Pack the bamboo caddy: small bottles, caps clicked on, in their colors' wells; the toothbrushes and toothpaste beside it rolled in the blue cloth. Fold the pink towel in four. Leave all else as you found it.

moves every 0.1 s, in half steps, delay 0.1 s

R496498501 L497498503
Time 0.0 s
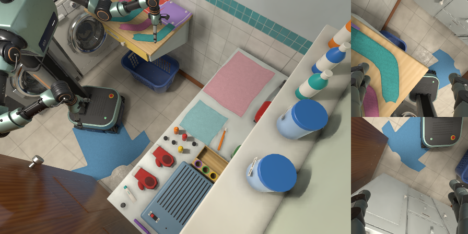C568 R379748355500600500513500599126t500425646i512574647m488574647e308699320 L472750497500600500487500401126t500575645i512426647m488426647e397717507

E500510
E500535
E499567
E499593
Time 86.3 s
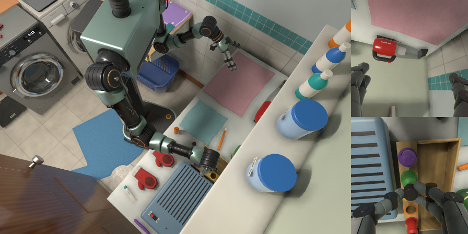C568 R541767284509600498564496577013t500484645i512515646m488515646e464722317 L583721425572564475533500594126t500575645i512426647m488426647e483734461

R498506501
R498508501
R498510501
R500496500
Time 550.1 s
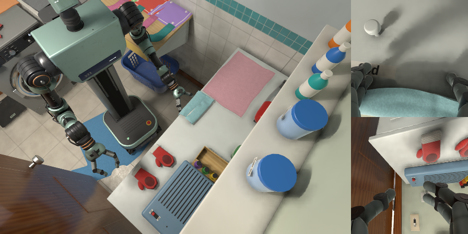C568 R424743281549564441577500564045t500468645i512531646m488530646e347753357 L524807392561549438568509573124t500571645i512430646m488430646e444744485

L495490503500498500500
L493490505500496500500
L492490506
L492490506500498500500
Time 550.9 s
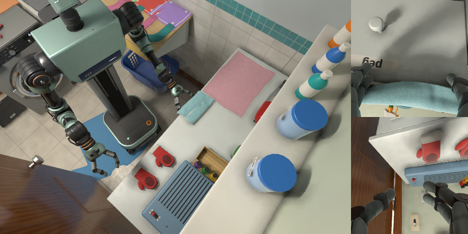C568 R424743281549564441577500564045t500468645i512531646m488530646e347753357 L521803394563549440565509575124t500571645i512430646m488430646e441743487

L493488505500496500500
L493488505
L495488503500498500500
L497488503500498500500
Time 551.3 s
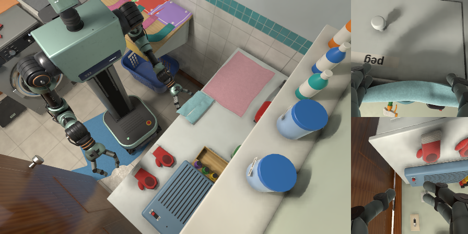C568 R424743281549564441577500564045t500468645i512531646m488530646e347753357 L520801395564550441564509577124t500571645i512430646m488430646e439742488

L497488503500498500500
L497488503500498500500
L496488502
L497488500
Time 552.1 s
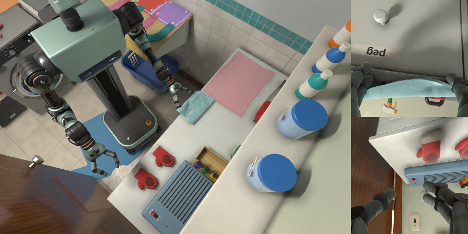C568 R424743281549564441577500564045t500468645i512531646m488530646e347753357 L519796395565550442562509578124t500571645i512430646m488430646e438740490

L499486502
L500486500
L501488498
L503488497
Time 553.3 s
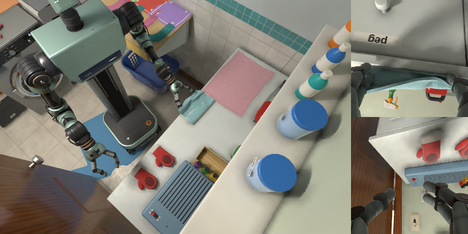C568 R424743281549564441577500564045t500468645i512531646m488530646e347753357 L521789394565549442563508577124t500571645i512430646m488430646e441740492

L507492495
L507494495500502500500
L508494494498502499500
L508496494
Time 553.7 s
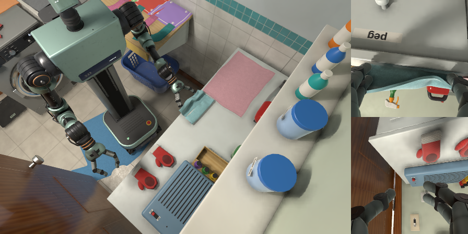C568 R424743281549564441577500564045t500468645i512531646m488530646e347753357 L523788393564549441564508576124t500571645i512430646m488430646e444739492

L508498494500502500500
L508498494500504500500
L508498494
L508498494500502500500
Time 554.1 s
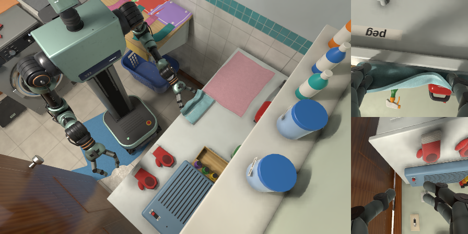C568 R424743281549564441577500564045t500468645i512531646m488530646e347753357 L525788391562549439566508575124t500571645i512430646m488430646e447740492

L507498495500502500500
L507498495
L507498495500502500500
L504498498
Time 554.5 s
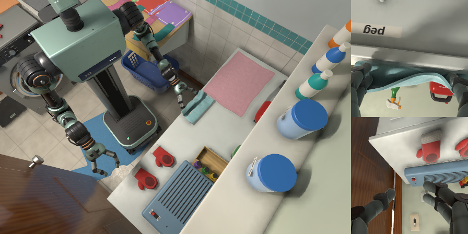C568 R424743281549564441577500564045t500468645i512531646m488530646e347753357 L526788389562549438567508574124t500571645i512430646m488430646e449741491

hold
hold
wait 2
L503498497
L508498494502502501500
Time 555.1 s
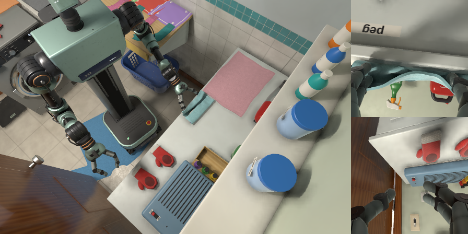C568 R424743281549564441577500564045t500468645i512531646m488530646e347753357 L527788389561549438567508574124t500571645i512430646m488430646e450741491

L511498491
L511496491502504501500
L509490492503502503500
L508484494
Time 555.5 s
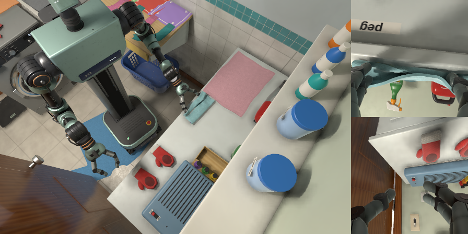C568 R424743281549564441577500564045t500468645i512531646m488530646e347753357 L529788387560550438568508572124t500571645i512430646m488430646e453741489

L508480494503500503500
L508478494
L511478493503498503500
L511482491503498505500
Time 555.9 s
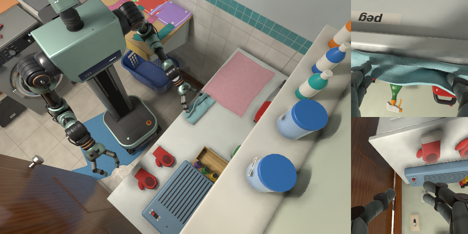C568 R424743281549564441577500564045t500468645i512531646m488530646e347753357 L531784386559553439568508572124t500571645i512430646m488430646e457741489

L511486491505498507500
L511490491506498505500
L511492491506498505500
L511494491505498504500
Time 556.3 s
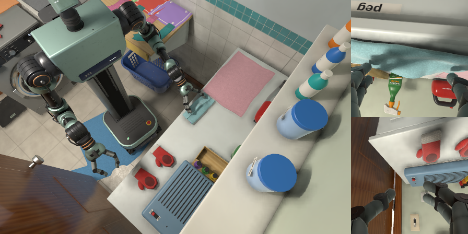C568 R424743281549564441577500564045t500468645i512531646m488530646e347753357 L534781383558557442567508574124t500571645i512430646m488430646e461742486

L512496489506498505500
L513498490506500505500
L513498490505500507500
L511498491505498507500
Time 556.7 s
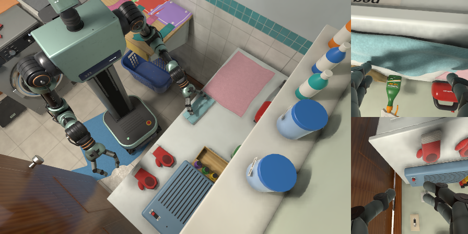C568 R424743281549564441577500564045t500468645i512531646m488530646e347753357 L537781381556562445566507575124t500571645i512430646m488430646e464744482

L512496489506498505500
L512496489505500504500
L512498489506500505500
L513498490506500505500
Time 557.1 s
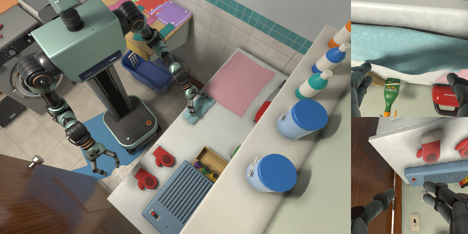C568 R424743281549564441577500564045t500468645i512531646m488530646e347753357 L540781378554566447565507576124t500571645i512430646m488430646e467746477

L515496489505500507500
L513498490505500507500
L512498489506500505500
L512498489506500505500
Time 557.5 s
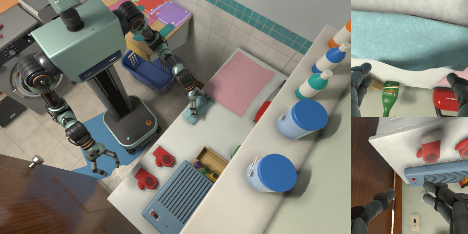C568 R424743281549564441577500564045t500468645i512531646m488530646e347753357 L543781376550571450565507576124t500571645i512430646m488430646e471747472

L513500487506500505500
L515500489505500507500
L515502489503500505500
L515502489505502504500
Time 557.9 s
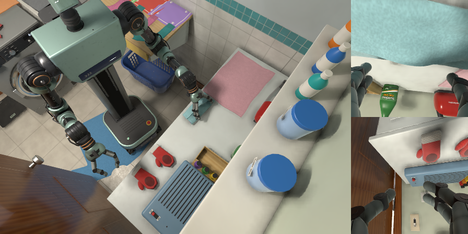C568 R424743281549564441577500564045t500468645i512531646m488530646e347753357 L546782373547575453564507576124t500571645i512430646m488430646e474748466

L512502489506502505500
L513500487506500505500
L516498487506500505500
L516498487506500505500
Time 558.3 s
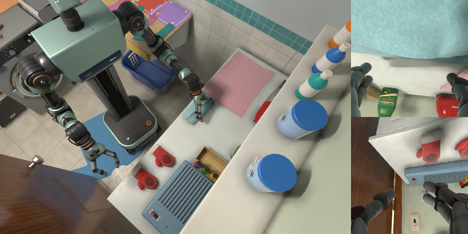C568 R424743281549564441577500564045t500468645i512531646m488530646e347753357 L549782371544578456565506576124t500571645i512430646m488430646e477748460

L516496487505498507500
L513496487505498507500
L513494487506498505500
L513492487505498504500
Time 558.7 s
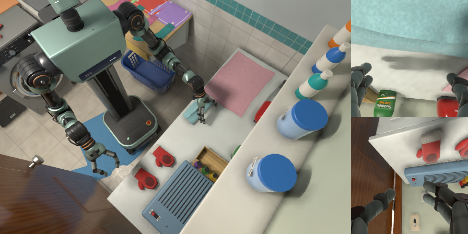C568 R424743281549564441577500564045t500468645i512531646m488530646e346753357 L552782368541582460564506577124t500571645i512430646m488430646e480748453

L512488492505500504500
L511484493505500504500
L508480494505500504500
L504482495503500505500
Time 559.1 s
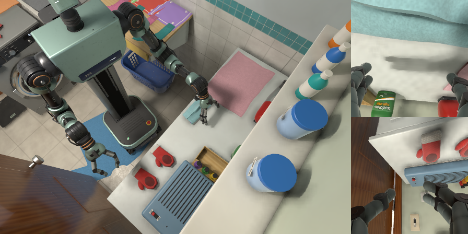C568 R424743281549564441577500564045t500468645i512531646m488530646e346753357 L555780365538585463563505577124t500571645i512430646m488430646e484747447

L503484497
L503486497502500501500
hold
L499496502
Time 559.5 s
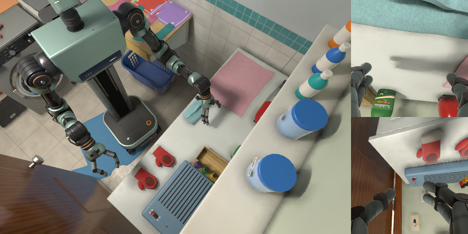C568 R424743281549564441577500564045t500468645i512531646m488530646e346753357 L556777364536586465563505577124t500571645i512430646m488430646e486745445

hold
hold
L485490511498500499500
L472482521495500496500
L459478534495500493500
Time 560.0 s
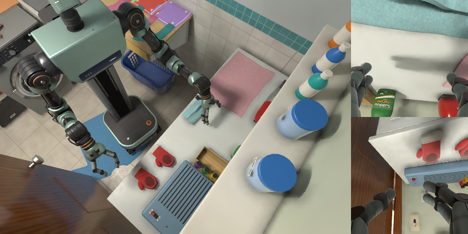C568 R424743281549564441577500564045t500468645i512531646m488530646e346753357 L556777365536586465563505577124t500571645i512430646m488430646e486746446

L451478540495500493500
L444484545492500494500
L444490545491500492500
L443498549491502489500
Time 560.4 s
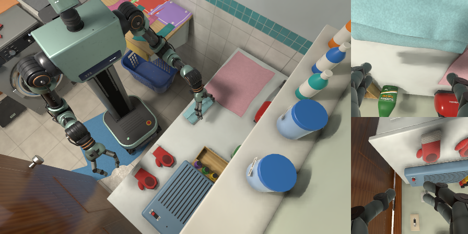C568 R424743282549564441577500564045t500468645i512531646m488530646e346753357 L546772373540583461563505577124t500571645i512430646m488430646e481746460

L439504551489502488500
L439508551489504488500
L441512549486504488500
L446522543485502487500
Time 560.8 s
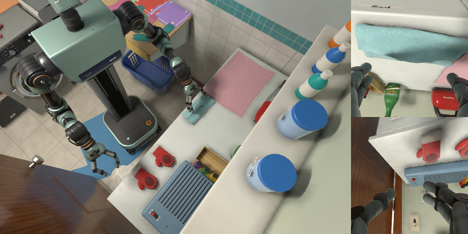C568 R424743281549564441577500564045t500468645i512531646m488530646e346753357 L533773383546576454565506576124t500571645i512430646m488430646e473742481

L454534537486502486500
L467544527487504487500
L482548516489504488500
L493544505491502492500
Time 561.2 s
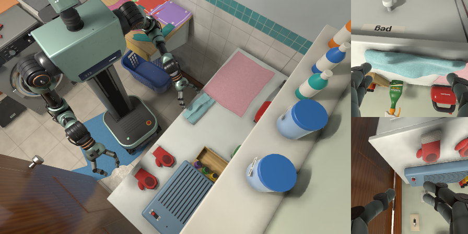C568 R424743282549564441577500564045t500468645i512531646m488530646e347753357 L524780391552566446567507574124t500571645i512430646m488430646e461736495

L501532498494502495500
L504516498
hold
hold
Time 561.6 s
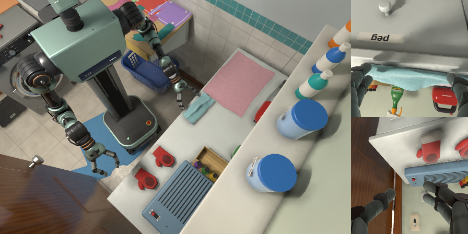C568 R424743281549564441577500564045t500468645i512531646m488530646e347753357 L524787391554561442569508572124t500571645i512430646m488430646e455738494

hold
hold
L503500497
L505502494
L509502489
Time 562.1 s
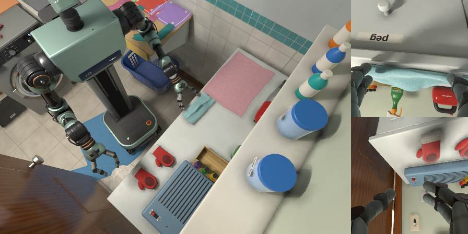C568 R424743281549564441577500564045t500468645i512531646m488530646e347753357 L524787391554561442569508572124t500571645i512430646m488430646e455738494

L512500489
L515500489
L515498489
L514498486
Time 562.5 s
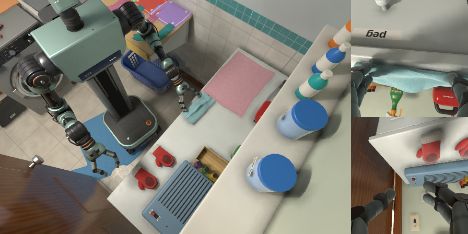C568 R424743281549564441577500564045t500468645i512531646m488530646e347753357 L527788388554561442569508572124t500571645i512430646m488430646e456740491

L514496486
L513492490
L508488494
L505486497502500501500
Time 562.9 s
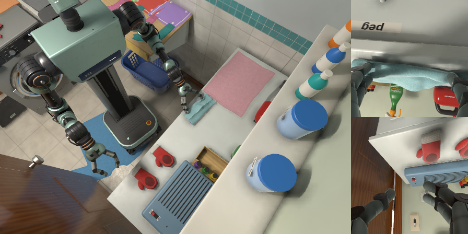C568 R424743281549564441577500564045t500468645i512531646m488530646e347753357 L531787385554561442569508572124t500571645i512430646m488430646e458742487

L503482497
L505478494503500503500
L508482494505498504500
L511486491505498504500
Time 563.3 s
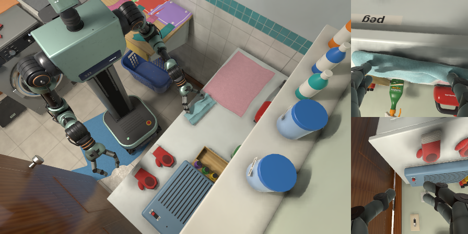C568 R424743281549564441577500564045t500468645i512531646m488530646e347753357 L532783384553563443569508572124t500571645i512430646m488430646e461742487

L511488491505498504500
L511490491505498504500
L511494491505498504500
L511496491506498505500
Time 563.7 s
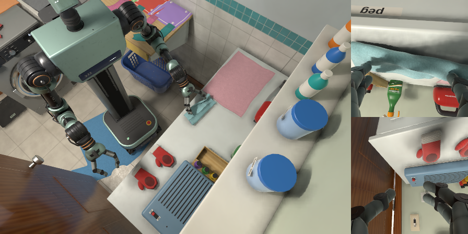C568 R424743281549564441577500564045t500468645i512531646m488530646e347753357 L535782382552567446567507574124t500571645i512430646m488430646e465744483

L513496490505500507500
L515496489503500505500
L515498489505498504500
L513498487505498504500
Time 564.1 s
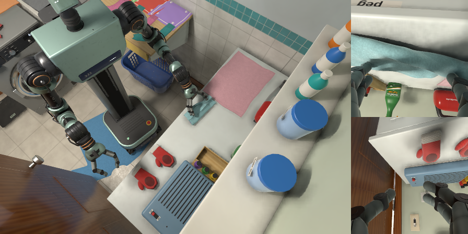C568 R424743281549564441577500564045t500468645i512531646m488530646e347753357 L538781379550570449566507574124t500571645i512430646m488430646e468745478

L514498486505498504500
L516496487505498504500
L516496487506500505500
L515498489506500505500
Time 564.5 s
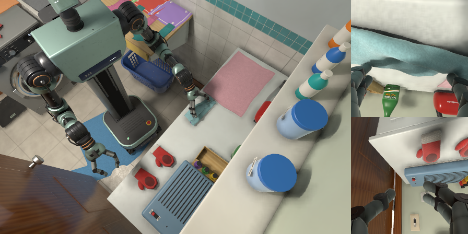C568 R424743281549564441577500564045t500468645i512531646m488530646e347753357 L541781377548574452565506576124t500571645i512430646m488430646e470747472

L515498489503500505500
L515498489503500505500
L513498487505500504500
L512498489506500505500
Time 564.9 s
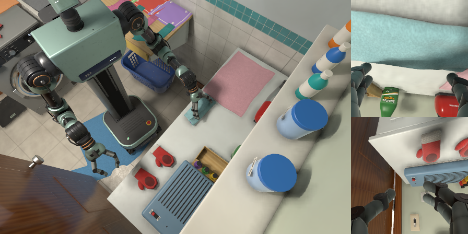C568 R424743281549564441577500564045t500468645i512531646m488530646e347753357 L545782374545577455565506576124t500571645i512430646m488430646e474748466

L511496491506500505500
L512496489505500504500
L512494489505500504500
L511490491505500507500
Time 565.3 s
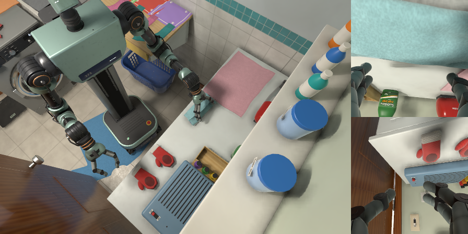C568 R424743281549564441577500564045t500468645i512531646m488530646e347753357 L547782371542581458565506576124t500571645i512430646m488430646e477748460

L509486492505498507500
L508484494505498504500
L507482495503500503500
L505484497503500503500
